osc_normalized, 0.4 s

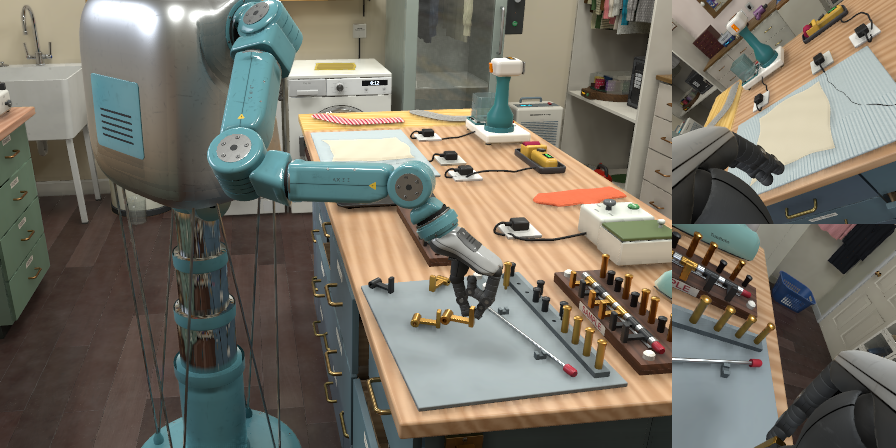R -2 -734 109, -1 0 -100, 28 -96 0, 0, tips 15 36 124, 16 54 126, 6 44 64. L 479 324 221, 0 0 -100, -97 25 0, 96, tips 15 12 123, 21 -106 124, 4 -106 125. Base. Camera -827 -1228 632, 67 64 -37, 69 -72 0

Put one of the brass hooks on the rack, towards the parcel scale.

[0.205, 0.225, 0.046, -0.006, -0.001, 0.449, 1.00, 0.000, 0.000, 0.000, 0.000, 0.000, 0.000, 0.000, 0.007, -0.002, 0.000, 0.000, 0.000, 0.000, 0.000, 0.000, -1.00, 0.000, 0.000, 0.000, 0.000, 0.000, 0.000, 0.000, 0.000, 0.000, 0.000, 0.000, 0.000]
